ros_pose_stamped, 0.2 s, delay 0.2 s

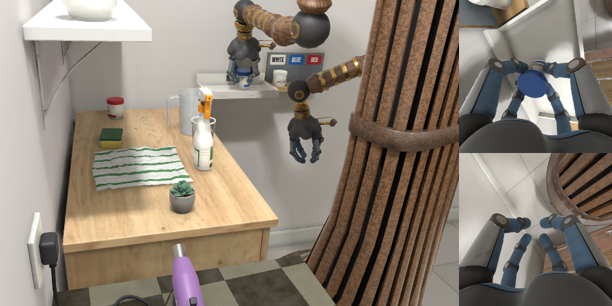R 333 -75 689, -4 -30 -95, 6 95 -30, 33, tips 0 -27 179, 26 0 179, 0 26 179, -26 0 179. L 640 45 949, 29 -26 -92, -95 -17 -25, 48, tips 0 33 178, 34 0 178, -1 -34 178, -35 1 178. Base. Camera -726 1014 1319, 76 -52 -39, -54 -84 6
right_pose: {position: {x: 0.3325, y: -0.0749, z: 0.6889}, orientation: {x: -0.034, y: -0.988, z: 0.151, w: 0.014}}
right_gripper: {position: 0.0331}
right_thumb: {thumb_x: 0.0000, thumb_y: -0.0266, thumb_z: 0.1787}
right_index: {index_x: 0.0261, index_y: 0.0000, index_z: 0.1788}
right_middle: {middle_x: 0.0000, middle_y: 0.0261, middle_z: 0.1788}
right_ring: {ring_x: -0.0264, ring_y: 0.0000, ring_z: 0.1788}
left_pose: {position: {x: 0.6397, y: 0.0449, z: 0.9489}, orientation: {x: 0.739, y: -0.643, z: 0.201, w: 0.003}}
left_gripper: {position: 0.0477}
left_thumb: {thumb_x: 0.0000, thumb_y: 0.0329, thumb_z: 0.1782}
left_index: {index_x: 0.0335, index_y: 0.0003, index_z: 0.1779}
left_middle: {middle_x: -0.0010, middle_y: -0.0344, middle_z: 0.1780}
left_ring: {ring_x: -0.0351, ring_y: 0.0011, ring_z: 0.1781}
base: {forward: 0.0000, left: 0.0000, turn_left: 0.000}

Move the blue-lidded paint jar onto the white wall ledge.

right_pose: {position: {x: 0.3323, y: -0.0743, z: 0.6890}, orientation: {x: -0.034, y: -0.988, z: 0.152, w: 0.014}}
right_gripper: {position: 0.0333}
right_thumb: {thumb_x: 0.0000, thumb_y: -0.0271, thumb_z: 0.1778}
right_index: {index_x: 0.0265, index_y: 0.0000, index_z: 0.1789}
right_middle: {middle_x: 0.0000, middle_y: 0.0265, middle_z: 0.1789}
right_ring: {ring_x: -0.0268, ring_y: 0.0000, ring_z: 0.1789}
left_pose: {position: {x: 0.6393, y: 0.0469, z: 0.9410}, orientation: {x: 0.739, y: -0.642, z: 0.202, w: 0.003}}
left_gripper: {position: 0.0325}
left_thumb: {thumb_x: -0.0010, thumb_y: 0.0178, thumb_z: 0.1711}
left_index: {index_x: 0.0165, index_y: -0.0007, index_z: 0.1709}
left_middle: {middle_x: 0.0010, middle_y: -0.0164, middle_z: 0.1700}
left_ring: {ring_x: -0.0124, ring_y: 0.0057, ring_z: 0.1664}
